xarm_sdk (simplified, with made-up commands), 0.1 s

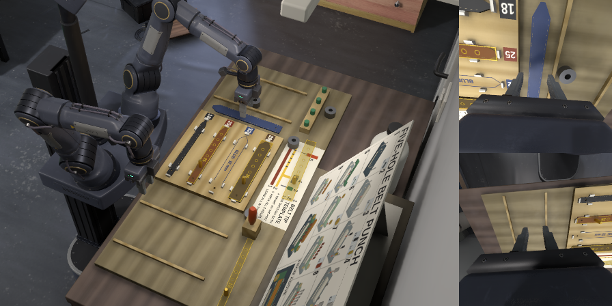R 386 -298 198, 1 0 -100, -1 100 0, 30. L 473 212 71, 0 0 -100, 0 100 0, 50. Base. Camera 1013 -1100 1524, -27 58 -77, 91 42 1
right.set_servo_cartesian([386.0, -298.3, 198.1, -179.7, 0.4, -179.6])
right.set_gripper_position(231)
left.set_servo_cartesian([472.9, 212.1, 71.4, -179.9, 0.2, -180.0])
left.set_gripper_position(386)
base.move(0.0, 0.0, 0.0)

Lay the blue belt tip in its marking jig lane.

right.set_servo_cartesian([385.9, -298.3, 198.1, -179.7, 0.4, -179.6])
left.set_servo_cartesian([473.0, 212.7, 67.4, -180.1, 0.0, -180.2])
base.move(-0.2, 0.1, 0.0)
